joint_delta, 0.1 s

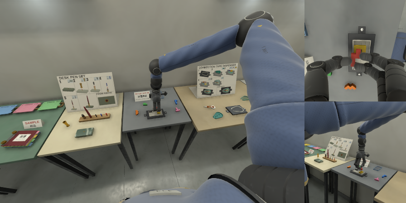R joints 110 34 -123 114 -64 6 -8, 692 -175 833, 1 -1 -100, -100 9 -1, 11, tips 0 -20 159, 15 20 161, -15 8 160. Torso joints 624. Camera 137 -23 1445, 71 -16 -68, -22 -98 0

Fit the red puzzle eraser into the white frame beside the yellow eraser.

R496496501504502500489489t500506497i500494498m500497498
